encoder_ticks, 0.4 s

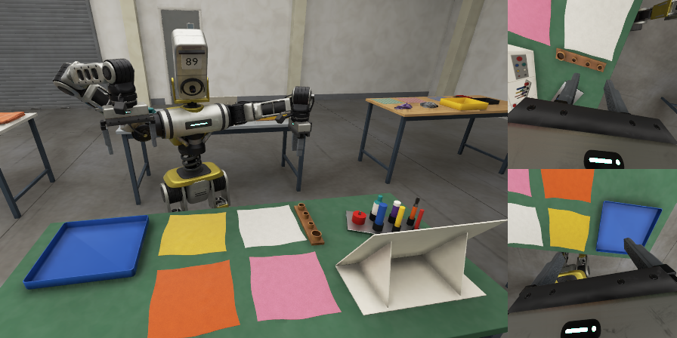R joints -17 137 36 92 -45 97 -153, 390 -298 434, 0 0 -100, 0 -100 0, 110. L joints 109 51 -87 92 103 -107 -65, 453 269 331, 0 -1 -100, -95 31 0, 46. Torso joints 478. Base. Camera 1226 -369 738, -78 45 -44, 50 87 1
1855,3607,2459,3096,1539,3153,311,110,3288,2632,1063,3096,3222,825,1310,46,478,0,0,2048

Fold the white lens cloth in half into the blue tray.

1858,3603,2457,3098,1537,3154,310,110,3288,2630,1064,3097,3222,825,1313,46,478,3,0,2086
